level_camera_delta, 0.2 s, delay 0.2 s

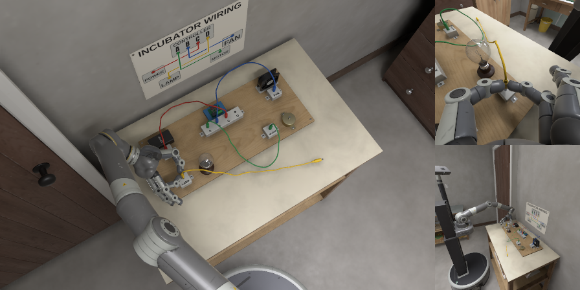R -132 1372 395, 81 55 -20, -25 1 -97, 4, tips 0 -17 159, 30 93 177, 0 9 162, -30 93 176. Base. Camera 1453, 0 94 35, 100 0 0

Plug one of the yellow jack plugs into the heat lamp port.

R499511501500500500496t500509495i500501500m500486492r500501500 B500500500
